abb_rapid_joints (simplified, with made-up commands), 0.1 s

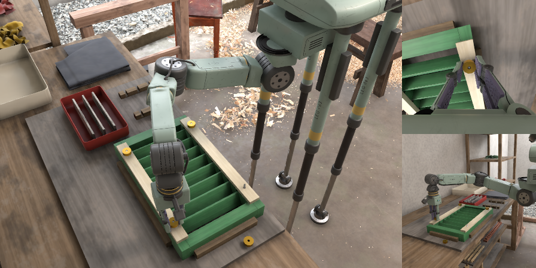R joints 18 101 -85 81 -79 96 -11, 757 234 99, 0 0 -100, 97 -25 0, 25. Torso joints 587. Base. Camera 1007 747 981, -39 -59 -71, -83 56 0
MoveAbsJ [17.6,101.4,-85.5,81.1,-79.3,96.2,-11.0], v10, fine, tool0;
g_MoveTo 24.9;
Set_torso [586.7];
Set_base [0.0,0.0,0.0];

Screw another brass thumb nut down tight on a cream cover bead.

MoveAbsJ [17.7,102.5,-86.5,81.0,-78.2,95.3,18.8], v50, fine, tool0;
g_MoveTo 0.5;
